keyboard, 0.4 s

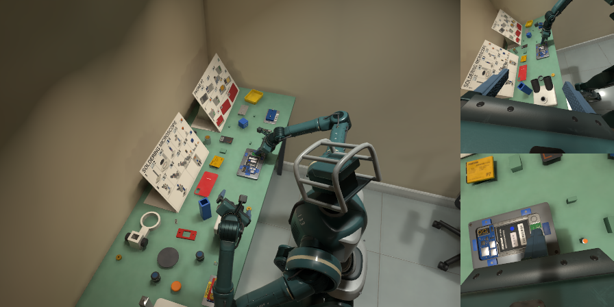R 112 1417 1292, -51 84 17, 33 1 94, 0. L -7 1079 733, 10 52 85, 76 51 -41, 110. Base. Camera 1451, -2 74 67, 100 3 0

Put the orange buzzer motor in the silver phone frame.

R> d30 r30 w44 q2 l1 z38
